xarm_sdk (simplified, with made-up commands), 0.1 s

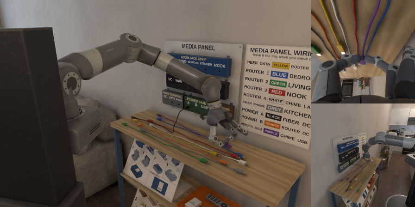R 467 -531 37, -18 -30 -94, 78 -63 5, 8, tips 0 -18 158, 30 116 165, 0 13 161, -30 122 160. Base. Camera -561 -465 582, 92 23 -33, 23 -97 -3
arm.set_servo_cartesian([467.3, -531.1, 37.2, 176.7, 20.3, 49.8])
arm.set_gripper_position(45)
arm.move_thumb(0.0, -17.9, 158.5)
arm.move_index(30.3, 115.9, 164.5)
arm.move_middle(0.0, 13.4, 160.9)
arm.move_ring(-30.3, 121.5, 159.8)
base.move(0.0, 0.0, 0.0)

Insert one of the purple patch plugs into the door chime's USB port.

arm.set_servo_cartesian([463.9, -526.8, 57.9, 176.7, 20.3, 49.8])
arm.set_gripper_position(0)
arm.move_thumb(0.0, -9.9, 153.7)
arm.move_index(30.3, 117.9, 163.5)
arm.move_middle(0.0, 0.3, 153.6)
arm.move_ring(-30.3, 126.0, 155.1)
